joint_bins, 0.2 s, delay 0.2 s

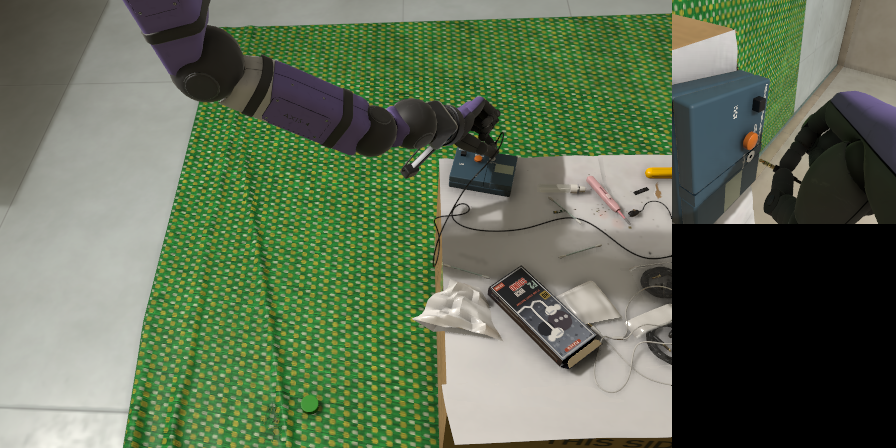R joints -4 3 62 -31 -14 -92, 478 159 372, 82 -6 -57, -6 98 -20, 0, tips 19 40 103, 20 53 103, 7 32 70, -8 28 64, -17 31 57. Torso joints 16. Base. Camera 333 -661 1224, -12 60 -79, 99 8 -9

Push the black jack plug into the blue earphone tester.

128 129 127 128 128 128 0 126 127 130 129 126 126 128 128 128 128 128 128 128 128 128 128 128 128 128
